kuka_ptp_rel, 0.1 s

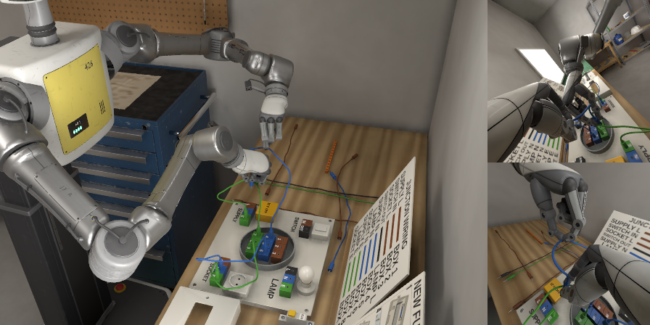R joints 53 25 -65 115 36 -68 73, 531 133 174, -21 33 -92, 88 47 -3, 0, tips 17 38 134, 18 59 135, 7 48 68, -11 47 60. L joints 36 67 -33 121 105 -50 -33, 557 187 247, 8 -33 -94, -20 92 -34, 0, tips 19 -46 123, 19 -58 124, 7 -49 68, -11 -47 60. Torso joints 800. Base. Camera 912 -895 966, -30 77 -56, 94 35 -3

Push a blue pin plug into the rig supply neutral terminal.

R: PTP_REL {A1 -1.36, A2 -1.68, A3 -1.51, A4 -0.51, A5 -4.22, A6 -0.47, A7 1.75}
L: PTP_REL {A1 -2.95, A2 1.33, A3 0.61, A4 -0.21, A5 1.73, A6 0.73, A7 -3.69}
